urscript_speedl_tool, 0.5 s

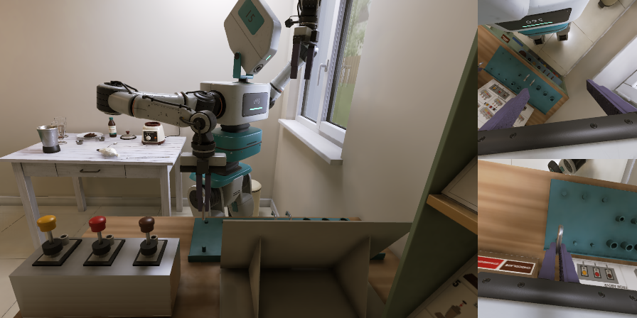R -88 388 658, 1 100 -5, 100 -1 7, 8. L 246 -7 1023, 0 100 0, 59 0 81, 128. Base. Camera 539, 2 33 94, 100 -5 0

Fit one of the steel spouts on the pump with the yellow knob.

speedl(in_tool([-0.094, -0.207, -0.061, 0.01, 0.03, 0.02]), a=5) # right
rq_move(254) # right
speedl(in_tool([0.000, 0.000, 0.000, 0.00, 0.00, 0.00]), a=5) # left
rq_move(0) # left
set_base([0.000, 0.000, 0.000])
